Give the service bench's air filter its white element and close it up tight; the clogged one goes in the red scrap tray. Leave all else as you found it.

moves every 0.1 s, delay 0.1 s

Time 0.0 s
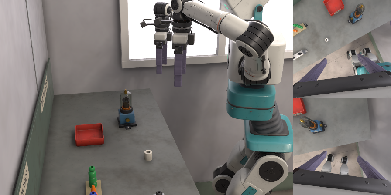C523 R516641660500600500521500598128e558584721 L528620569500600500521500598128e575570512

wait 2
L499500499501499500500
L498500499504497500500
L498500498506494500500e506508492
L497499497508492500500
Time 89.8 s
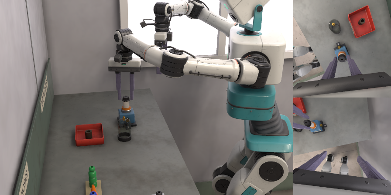C523 R516641660500600500521500598128e558584721 L476660618500600500400500501040e521602558

L500500500500446500500
L500500500500445500500
L500500500500445500500
L500500500500445500500
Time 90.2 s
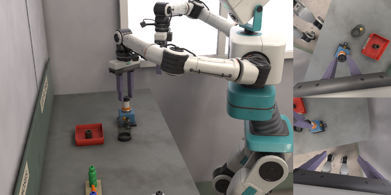C523 R516641660500600500521500598128e558584721 L476660618500600500432500427040e521600558

L500500500500445500500
L500500500500445500500
L500500500500446500500
L500500500500446500500
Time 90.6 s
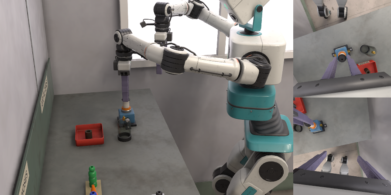C523 R516641660500600500521500598128e558584721 L476660618500600500509500400040e521599558

L500500500500445500500
L500500500500445500500e501493501
L500500500500445500500
L500500500500445500500
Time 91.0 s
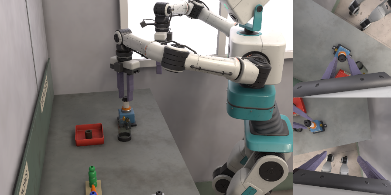C523 R516641660500600500521500598128e558584721 L476660618500600500580500440040e522597558

L500500500500445500500
L500500500500445500500
L500500500500449500500
L500500500500469500500
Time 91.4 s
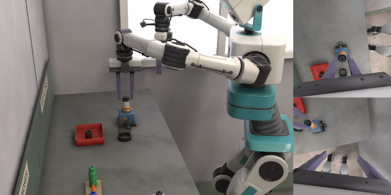C523 R516641660500600500521500598128e558584721 L476660618500600500598500519040e522595558

hold
L500500500500499499500
hold
L500500500500500500500
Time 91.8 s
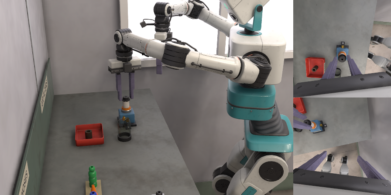C523 R516641660500600500521500598128e558584721 L476660618500600500593500536040e522595559

hold
hold
L500500500500500500460
hold
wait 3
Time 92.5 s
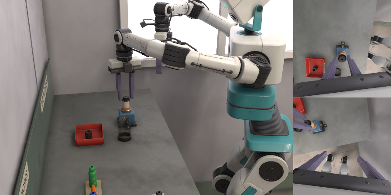C523 R516641660500600500521500598128e558584721 L476660618500600500593500536040e522595559

hold
L500500500500504500500
L500500500500523500500
L500501500500544500500
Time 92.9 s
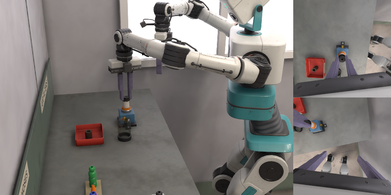C523 R516641660500600500521500598128e558584721 L476660618500600500594500534024e522595559

L500501500500553500500
L500501500500554500500
L500501500500555500500
L500501500500555500500
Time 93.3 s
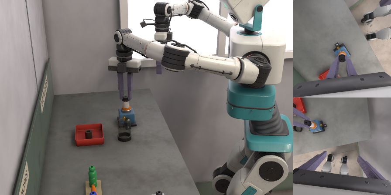C523 R516641660500600500521500598128e558584721 L476660618500600500592500462024e522597559

L499501500500555500500
L499501500500555500500
L499501500500555500500e500500500
L499501500500554500500
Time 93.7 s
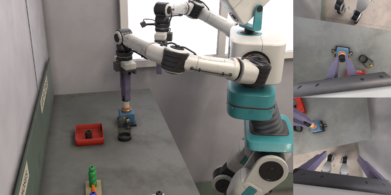C523 R516641660500600500521500598128e558584721 L476660618500600500533500406024e521599558

L499501500500554500500
L499501500500555500500
L499501500500555500500
L499501500500555500500
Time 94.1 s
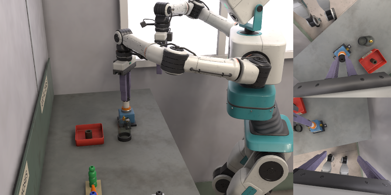C523 R516641660500600500521500598128e558584721 L476660618500600500453500412024e521599558

L499501500500555500500
L499501500500555500500
L500501500500555500500
L500501500500555500500
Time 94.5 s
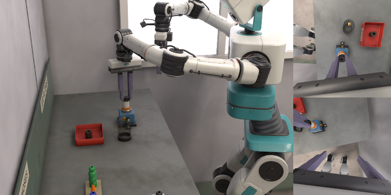C523 R516641660500600500521500598128e558584721 L476660618500600500403500476024e521601558

L500501500500555500500
L500501500500554500500
L500501500500554500500
L500501500500555500500
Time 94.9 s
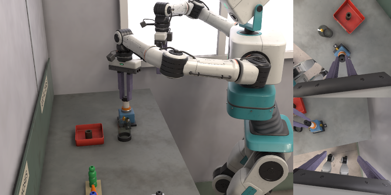C523 R516641660500600500521500598128e558584721 L476660618500600500417500556024e521603558

L500501500500555500500
L500501500500555500500e499499502
L500501500500555500500
L500501500500555500500
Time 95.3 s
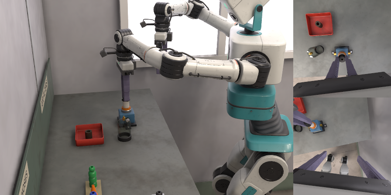C523 R516641660500600500521500598128e558584721 L476660618500600500486500599024e521603558

L500501500500555500500
L500501500500551500500
L500501500500532500500
hold
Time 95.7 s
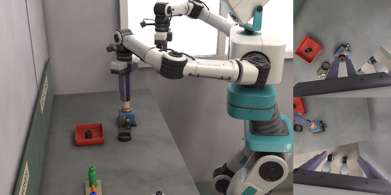C523 R516641660500600500521500598128e558584721 L476660618500600500563500578024e520604558

hold
hold
L500501500500500500515
hold
hold
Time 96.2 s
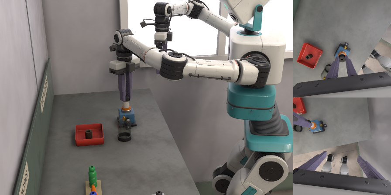C523 R516641660500600500521500598128e558584721 L476660618500600500570500571024e520604558

hold
hold
hold
L500499500500487500500
L500499500500465500500
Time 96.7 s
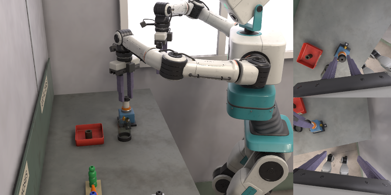C523 R516641660500600500521500598128e558584721 L476661618500600500570500571039e520604558

L500499500500450500500
L500499500500446500500
L500500500500445500500
L500500500500445500500e501495500
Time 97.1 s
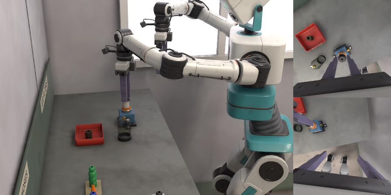C523 R516641660500600500521500598128e558584721 L476660618500600500512500599039e520604558

L500500501500445500500
L500500500500445500500
L500500500500446500500
L500500500500446500500
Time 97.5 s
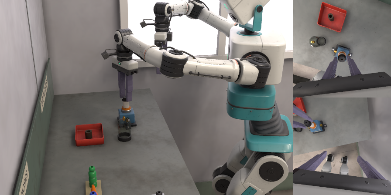C523 R516641660500600500521500598128e558584721 L476660618500600500434500575039e521602558

L500500500500445500500
L500500500500445500500
L500500500500445500500
L500500500500445501500
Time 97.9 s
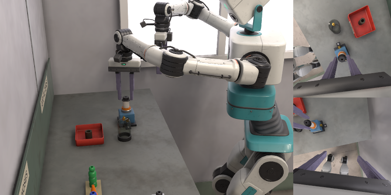C523 R516641660500600500521500598128e558584721 L476660618500600500400500501039e521602559

L500500500500445501500e501494499
L500500500500445500500
L500500500501445500500
L500500500500446500500
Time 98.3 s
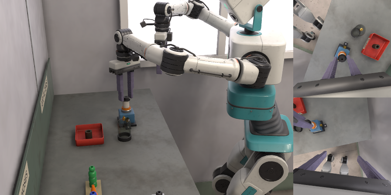C523 R516641660500600500521500598128e558584721 L476660618500600500432500426039e521600559

L500500500500446500500
L500500500500445500500
L500500499500445500500
L500500500500445500500
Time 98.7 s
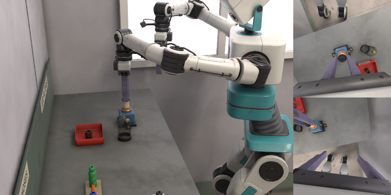C523 R516641660500600500521500598128e558584721 L476660618500600500509500400039e521599558

L500500500500445500500e501493501
L500500500500445500500
L500500500500446500500
L500500500500446500500
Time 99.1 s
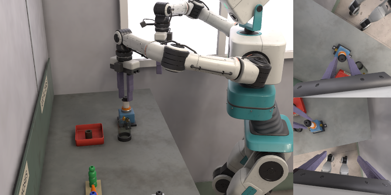C523 R516641660500600500521500598128e558584721 L476660618500600500580500440039e522597558

L500499500500445500500
L500500500500445500500
L500500500500458500500
L500500500500480500500
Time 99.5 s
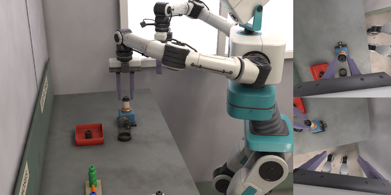C523 R516641660500600500521500598128e558584721 L476660618500600500598500519039e522595558

hold
hold
L500500500500500500461
hold
hold
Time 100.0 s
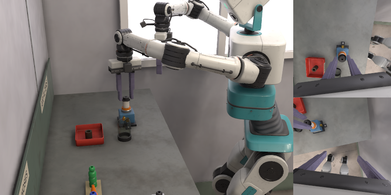C523 R516641660500600500521500598128e558584721 L476660618500600500593500536039e522595559

hold
hold
hold
L500500500500504500500
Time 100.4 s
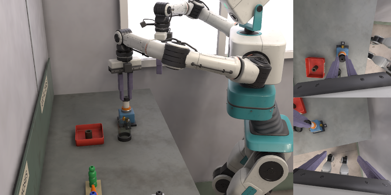C523 R516641660500600500521500598128e558584721 L476660618500600500593500536024e522595559

L500501500500523500500
L500501500500544500500
L500501500500553500500
L500501500500555500500
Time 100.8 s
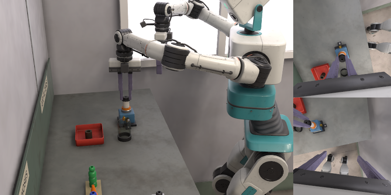C523 R516641660500600500521500598128e558584721 L476660618500600500600500492024e522596558

L500501500500555500500
L500501500500555500500
L500501500500555500500
L500501500500554500500
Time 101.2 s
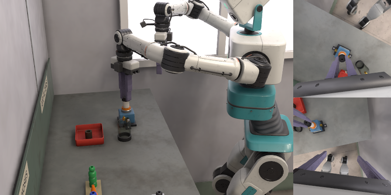C523 R516641660500600500521500598128e558584721 L476660618500600500561500421024e522598558

L500501500500554500500e500499501
L500501500500555500500
L500501500500555500500
L500501500500555500500
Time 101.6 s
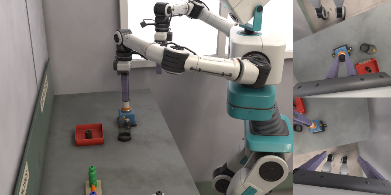C523 R516641660500600500521500598128e558584721 L476660618500600500482500402024e521599558

L500501500500555500500
L500501500500555500500
L500501500500555500500
L500501500500555500500
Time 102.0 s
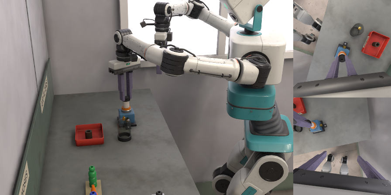C523 R516641660500600500521500598128e558584721 L476660618500600500415500447024e521600558

L500501500500555500500
L500501500500555500500
L500501500500555500500
L500501500500555500500
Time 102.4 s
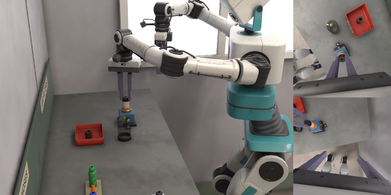C523 R516641660500600500521500598128e558584721 L476660618500600500404500528024e521602558

L500501500500555500500
L500501500500555500500
L500501500500554500500
L500501500500554500500e500499500
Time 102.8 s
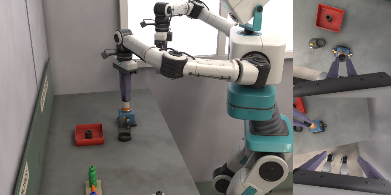C523 R516641660500600500521500598128e558584721 L476660618500600500457500590024e521603558

L500501500500555500500
L500501500500555500500
L500501500500555500500
L500501500500551500500
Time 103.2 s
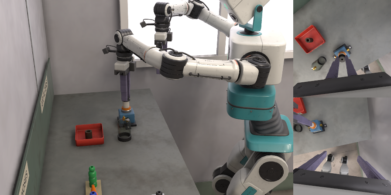C523 R516641660500600500521500598128e558584721 L476660618500600500537500593024e521603558

L500501500500532500500
hold
hold
hold
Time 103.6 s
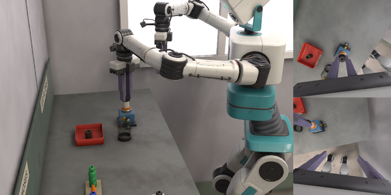C523 R516641660500600500521500598128e558584721 L476660618500600500570500572024e520604558

L500501500500500500516
hold
hold
hold
hold
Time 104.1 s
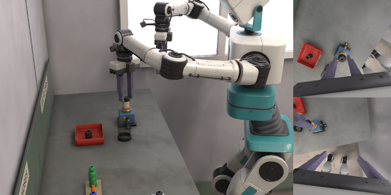C523 R516641660500600500521500598128e558584721 L476661618500600500570500571040e520604558

hold
L499499500500487500500
L499499500500466500500
L500499500500452500500
L501500500500447500500
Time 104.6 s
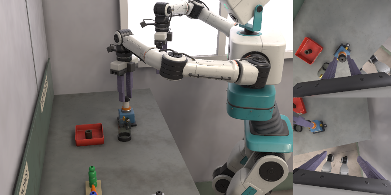C523 R516641660500600500521500598128e558584721 L476661618500600500551500586040e520604558

L500500500500446500500
L500500500500446500500e501494500
L500500501500447500500
L500500500500447500500
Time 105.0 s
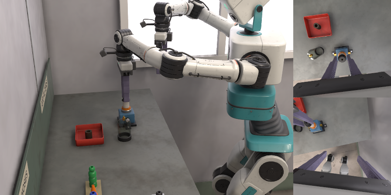C523 R516641660500600500521500598128e558584721 L476661618500600500472500596040e521603558

L500500500501447500500
L500500500501446500500
L500500500500446500500
L500500500500447500500
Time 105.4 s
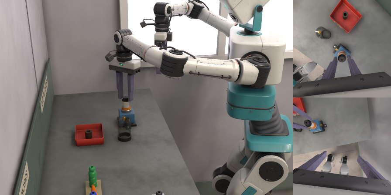C523 R516641660500600500521500598128e558584721 L476661618500600500411500546040e521602558

L500500500500447500500
L500500500500447500500
L500500500500447500500
L500500500500446500500
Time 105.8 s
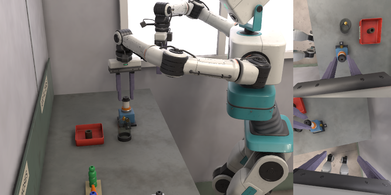C523 R516641660500600500521500598128e558584721 L476661618500600500406500467040e521601558

L500500500500446500500
L500500500500447500500e501494500
L500500500500447500500
L500500500500446500500
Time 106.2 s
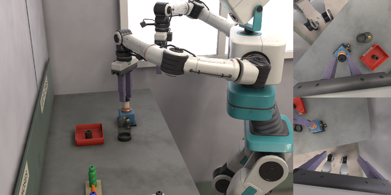C523 R516641660500600500521500598128e558584721 L476661618500600500460500409040e521600558

L500500500500446500500
L500500500500447500500
L500500500500447500500
L500500500500447500500
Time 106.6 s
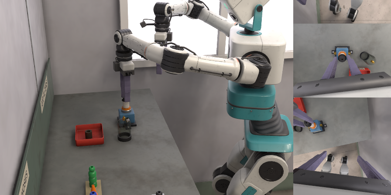C523 R516641660500600500521500598128e558584721 L476661618500600500539500408040e521598558

L500500500500447500500
L500500500500446500500
L500500500500458500500
L500500500500480500500
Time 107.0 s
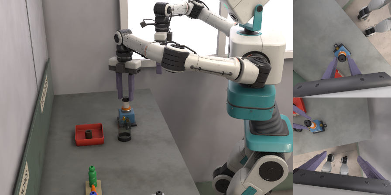C523 R516641660500600500521500598128e558584721 L476661618500600500594500465040e522597558

hold
hold
L500500500500501500460
hold
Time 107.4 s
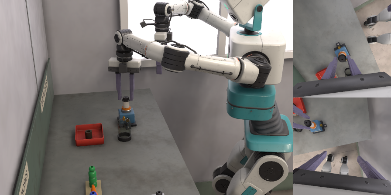C523 R516641660500600500521500598128e558584721 L476661618500600500598500483040e522597558

hold
hold
hold
hold
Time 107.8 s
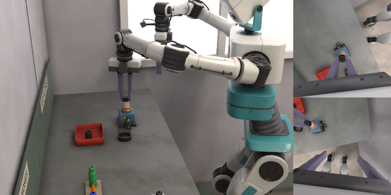C523 R516641660500600500521500598128e558584721 L476661618500600500598500482024e522597558

L500500500500503500500e501495501
L500500500500522500500e500498501
L500501500500542500500
L500501500500551500500
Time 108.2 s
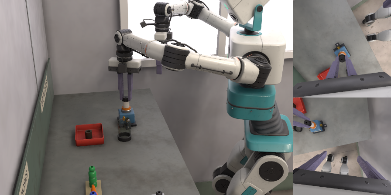C523 R516641660500600500521500598128e558584721 L476661618500600500595500468024e522596558

L499501500499552500500
L499501500499552500500
L499501500500552500500
L499501500500552500500
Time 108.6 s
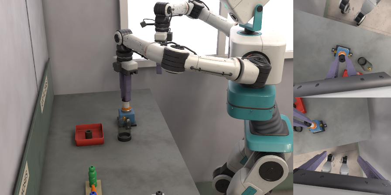C523 R516641660500600500521500598128e558584721 L476661618500600500545500411024e521598558

L499501500500553500500
L499501500500553500500
L499501500500552500500
L499501500500552500500
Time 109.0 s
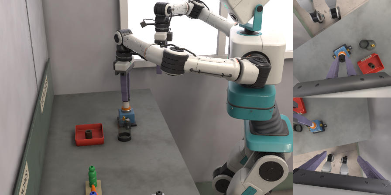C523 R516641660500600500521500598128e558584721 L476661618500600500467500406024e521600558

L499501500500552500500
L499501500500552500500
L499501500500553500500
L499501501500553500500e500499501
